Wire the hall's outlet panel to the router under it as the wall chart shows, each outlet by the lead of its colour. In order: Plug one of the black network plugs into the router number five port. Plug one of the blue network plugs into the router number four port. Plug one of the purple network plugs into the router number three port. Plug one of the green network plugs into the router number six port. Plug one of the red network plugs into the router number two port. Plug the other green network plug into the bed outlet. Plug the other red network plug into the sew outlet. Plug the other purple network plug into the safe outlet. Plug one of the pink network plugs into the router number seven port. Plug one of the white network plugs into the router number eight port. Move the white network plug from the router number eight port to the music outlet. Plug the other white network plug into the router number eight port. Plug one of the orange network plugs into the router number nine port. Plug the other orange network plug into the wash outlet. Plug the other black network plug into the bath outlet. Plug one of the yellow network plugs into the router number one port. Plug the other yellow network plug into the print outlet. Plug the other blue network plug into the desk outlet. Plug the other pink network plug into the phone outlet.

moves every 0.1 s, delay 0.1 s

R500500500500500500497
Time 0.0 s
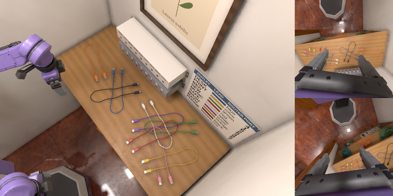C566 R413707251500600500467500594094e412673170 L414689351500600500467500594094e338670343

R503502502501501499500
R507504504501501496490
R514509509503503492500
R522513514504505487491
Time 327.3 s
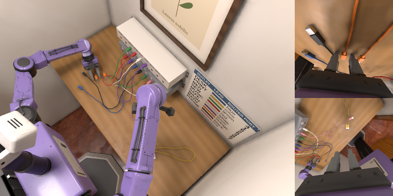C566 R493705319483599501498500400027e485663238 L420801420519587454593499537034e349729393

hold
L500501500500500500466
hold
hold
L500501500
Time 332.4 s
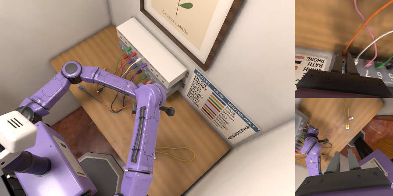C566 R493705319483599500498500400027e485662238 L514775376539586532437500578014e412722382

hold
hold
hold
hold
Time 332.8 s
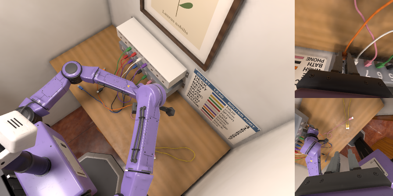C566 R493705319483599500498500400027e485662238 L514775376539586532437500578014e412722382

hold
hold
hold
L502499502
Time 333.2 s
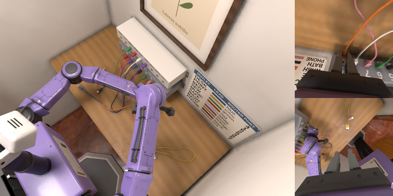C566 R493705319483599500498500400027e485662238 L514775376539586532437500578014e412722382

L504499504
L507499506500499499500
L509499508
L511499509
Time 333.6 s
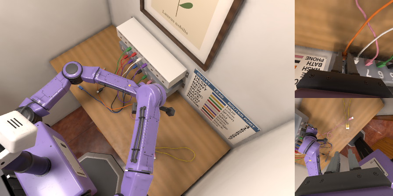C566 R493705319483599500498500400027e485662238 L515775378539586532437500578014e413722382

L512500509501500499500e506504495
L512500512501500498500e506505496
L513501512e506505495
L513501512e504502496
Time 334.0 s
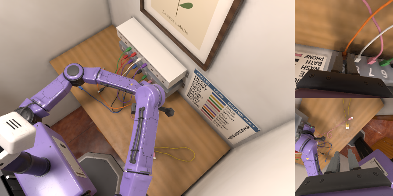C566 R492705319483599501498500400027e485663238 L518775380539586532437500577014e415723380

L511501511502500498500e503501497
L508500509e500501500
L505500506501499498500
L500500502500499499500
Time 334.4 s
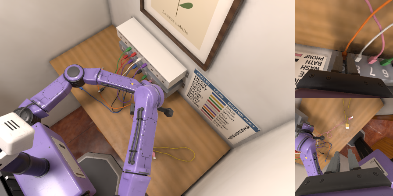C566 R492705318483599501498500400027e485663238 L519775380539587532437500578014e416723379

L497500499
hold
L498500499500500500500
L498500499
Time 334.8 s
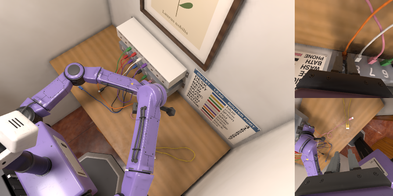C566 R493705319483598500498500400027e485663238 L519775380540586532437501577014e415722380

hold
hold
L498500499500500501508
hold
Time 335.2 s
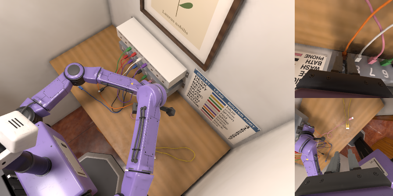C566 R493705319483598500498500400027e485663238 L519775380539586532437501578014e415722380

L498500499500500501513
hold
hold
hold
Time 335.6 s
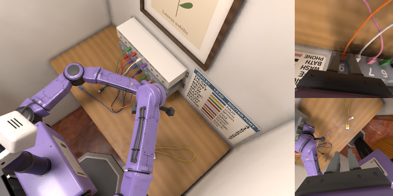C566 R493705319483599501498500400027e485663238 L518775380539587532437500578027e415722380

L499498499
L497495497
L494489495
L490482492
L486479492e488492508
